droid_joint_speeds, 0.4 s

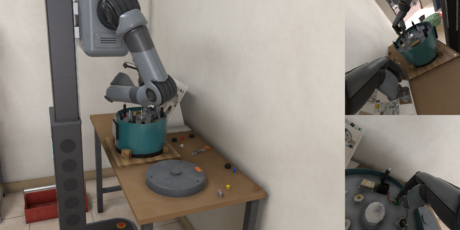R joints 24 24 -106 110 -25 -107 127, 276 9 189, 22 0 -98, 92 -33 21, 0, tips 15 43 121, 24 50 124, 6 44 69, -13 40 60. L joints -1 91 -40 118 116 -36 -81, 331 330 202, 0 0 -100, -17 99 0, 22, tips 17 -28 123, 25 -66 124, 6 -66 124, -13 -41 67. Torso joints 836. Base. Camera -178 -1300 682, 37 87 -33, 93 -37 5

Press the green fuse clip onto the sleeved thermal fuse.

[0.02, 0.05, 0.04, 0.11, 0.06, 0.01, -0.09, 1.00, -0.006, -0.040, 0.010, 0.002, 0.045, 0.017, 0.000, -0.002, 0.008, 0.000, 0.000, 0.008, 0.01, 0.00, 0.00, 0.00, -0.01, 0.00, 0.01, 0.77, 0.000, 0.000, 0.000, 0.000, 0.000, 0.000, 0.000, 0.000, 0.000, 0.000, 0.000, 0.000, 0.000, 0.000, 0.000, 0.000]
